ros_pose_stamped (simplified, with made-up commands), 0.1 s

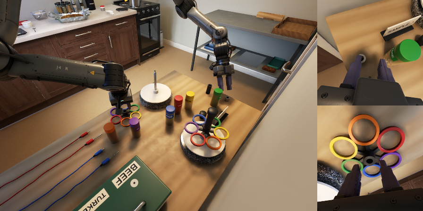R 244 -151 53, -27 15 -95, -50 -86 0, 40. L 546 307 75, 54 -37 -76, -57 -82 0, 36. Base. Camera 738 -401 579, -50 50 -70, 71 70 -1
right_pose: {position: {x: 0.2442, y: -0.1512, z: 0.0525}, orientation: {x: -0.954, y: 0.257, z: 0.150, w: 0.040}}
right_gripper: {position: 0.0401}
left_pose: {position: {x: 0.5464, y: 0.3073, z: 0.0752}, orientation: {x: 0.895, y: -0.278, z: 0.333, w: 0.105}}
left_gripper: {position: 0.0362}
base: {forward: 0.0000, left: 0.0000, turn_left: 0.000}

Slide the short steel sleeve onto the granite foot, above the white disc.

right_pose: {position: {x: 0.2440, y: -0.1514, z: 0.0526}, orientation: {x: -0.954, y: 0.257, z: 0.151, w: 0.040}}
left_pose: {position: {x: 0.5735, y: 0.3106, z: 0.0595}, orientation: {x: 0.903, y: -0.248, z: 0.338, w: 0.092}}
